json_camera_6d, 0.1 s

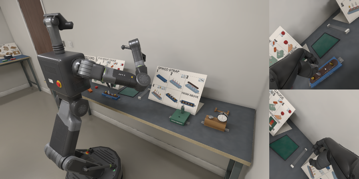R 35 -194 1248, 6 89 46, 36 -45 82, 24, tips 15 27 124, 24 66 125, 7 66 125, -10 40 66, -21 39 59. L -220 -30 1385, 6 89 46, -67 38 -64, 6, tips 15 -35 124, 25 -55 125, 6 -57 125, -10 -43 56, -22 -42 51. Base. Camera 699, -7 -89 -45
{"right": {"position": [0.035, -0.194, 1.248], "rotation": [-0.931, -0.116, 0.346, 0.360, -0.446, 0.820], "gripper": 0.024, "thumb": [0.015, 0.027, 0.124], "index": [0.024, 0.066, 0.125], "middle": [0.007, 0.066, 0.125], "ring": [-0.010, 0.040, 0.066], "little": [-0.021, 0.039, 0.059]}, "left": {"position": [-0.220, -0.030, 1.385], "rotation": [0.741, 0.265, -0.618, -0.669, 0.376, -0.641], "gripper": 0.006, "thumb": [0.015, -0.035, 0.124], "index": [0.025, -0.055, 0.125], "middle": [0.006, -0.057, 0.125], "ring": [-0.010, -0.043, 0.056], "little": [-0.022, -0.042, 0.051]}, "base": [0.000, 0.000, 0.000]}

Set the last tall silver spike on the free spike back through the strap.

{"right": {"position": [0.034, -0.193, 1.248], "rotation": [-0.931, -0.115, 0.347, 0.360, -0.446, 0.819], "gripper": 0.024, "thumb": [0.015, 0.027, 0.124], "index": [0.024, 0.066, 0.125], "middle": [0.007, 0.066, 0.125], "ring": [-0.010, 0.040, 0.066], "little": [-0.022, 0.039, 0.059]}, "left": {"position": [-0.212, 0.010, 1.393], "rotation": [0.752, 0.252, -0.609, -0.656, 0.384, -0.650], "gripper": 0.000, "thumb": [0.016, -0.043, 0.122], "index": [0.024, -0.051, 0.124], "middle": [0.006, -0.054, 0.124], "ring": [-0.010, -0.042, 0.056], "little": [-0.021, -0.042, 0.051]}, "base": [0.000, 0.000, 0.000]}
